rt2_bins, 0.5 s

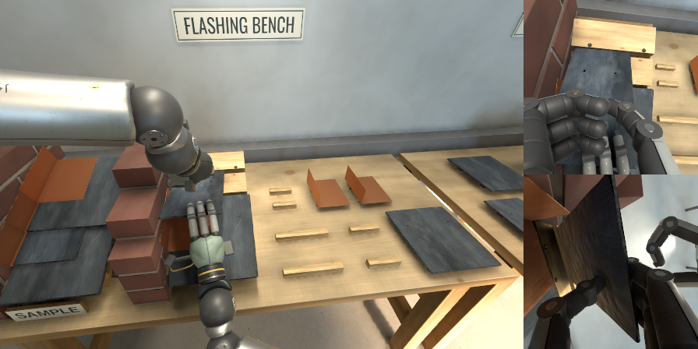R 621 55 234, 90 11 43, -42 -8 90, 0, tips 0 -14 143, 23 5 145, 0 4 146, -23 5 145. L 660 48 308, 70 -6 -71, -6 -100 2, 0, tips 0 0 145, 23 -11 108, 0 -11 108, -23 -11 108. Base. Head -10 35. Camera 142 -15 666, 80 -14 -58, -18 -98 0

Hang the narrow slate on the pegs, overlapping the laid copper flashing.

0 127 128 88 115 174 127 255 128 128 128 128 128 128 128 128 128 128 128 128 128 128 128 128 128 128 254 128 128 128 128 128 128 128 128 128 128 128 128 128 128 128 128 128
